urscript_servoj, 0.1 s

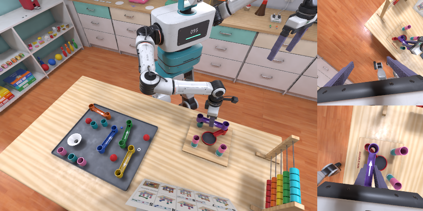R joints 84 28 -95 91 -100 75 27, 511 -90 117, 12 9 -99, 61 -79 0, 25. L joints 137 33 -121 74 -53 99 -147, 496 245 439, 0 0 -100, 0 -100 0, 128. Torso joints 341. Base. Camera 796 -585 899, -54 30 -78, 50 87 -2
servoj([1.4621, 0.4947, -1.6526, 1.5955, -1.7400, 1.3069, 0.4656]) # right
rq_move(205) # right
servoj([2.3934, 0.5680, -2.1120, 1.2853, -0.9209, 1.7330, -2.5582]) # left
rq_move(0) # left
set_torso([0.341])
set_base([0.000, 0.000, 0.0000])

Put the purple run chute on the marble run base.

servoj([1.4598, 0.4838, -1.6534, 1.5890, -1.7426, 1.3065, 0.4717]) # right
rq_move(254) # right
